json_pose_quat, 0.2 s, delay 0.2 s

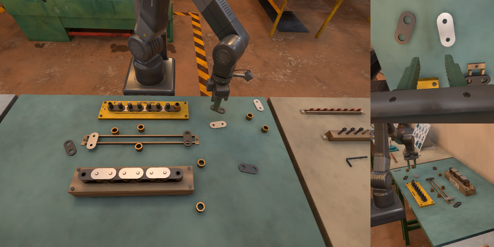R 346 292 100, 0 0 -100, 100 1 0, 39. Base. Camera 837 140 626, -60 5 -80, 2 100 5
{"arm": {"position": [0.346, 0.292, 0.100], "rotation": [0.000, 0.703, 0.712, -0.001], "gripper": 0.039}, "base": [0.000, 0.000, 0.000]}

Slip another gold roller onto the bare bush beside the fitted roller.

{"arm": {"position": [0.372, 0.391, 0.097], "rotation": [-0.002, 0.703, 0.712, 0.001]}}
